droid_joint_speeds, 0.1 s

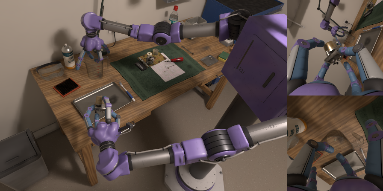R joints 59 30 32 54 -116 -107, 694 -620 134, 0 0 -100, -52 86 0, 16, tips 0 -17 164, 123 0 173, 0 18 164, -125 0 173. L joints 52 -9 30 -126 101 123, 727 -129 255, -4 -100 0, -95 4 -32, 38, tips 0 27 176, 60 0 179, -2 -30 178, -59 0 178. Camera 782 438 993, -27 -61 -75, -95 30 10

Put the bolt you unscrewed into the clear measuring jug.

[0.00, 0.00, 0.00, 0.00, 0.00, 0.00, 0.92, 0.000, 0.000, 0.000, 0.050, 0.000, -0.030, 0.000, 0.000, 0.000, -0.024, 0.000, -0.024, 0.00, 0.00, 0.00, 0.00, 0.00, 0.00, 0.88, 0.000, 0.000, 0.000, 0.000, 0.000, 0.000, 0.000, 0.000, 0.000, 0.000, 0.000, 0.000]
